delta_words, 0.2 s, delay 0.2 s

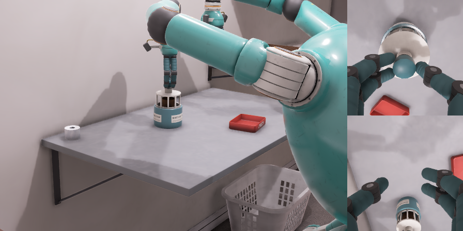R 137 253 1697, -1 100 0, 77 0 -63, 43, tips 0 -31 145, 12 29 146, -12 29 146. L -11 326 1518, 1 100 1, -12 -1 99, 26, tips 0 22 145, 12 -21 146, -12 -21 147. Base. Camera 1206, 0 28 96, 100 -2 0

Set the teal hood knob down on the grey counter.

R right 0 open 1t500500499i500500500m500500500 L left 1 down 2 ccw 35 close 20t500483494i500512496m500512496 B500500500
